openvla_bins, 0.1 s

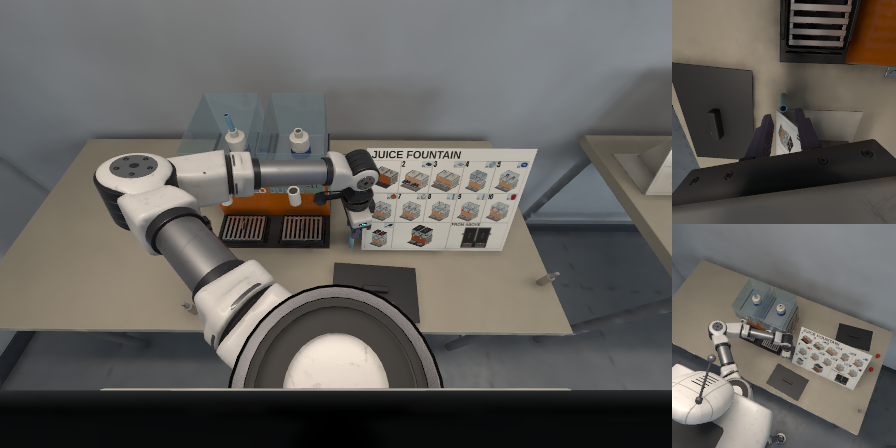R 46 11 726, -1 53 85, -25 -82 51, 31. Base. Head 0 58. Camera 726, 0 -53 -85

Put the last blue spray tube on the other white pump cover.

128 131 132 128 128 128 71 128 128 128 128 128
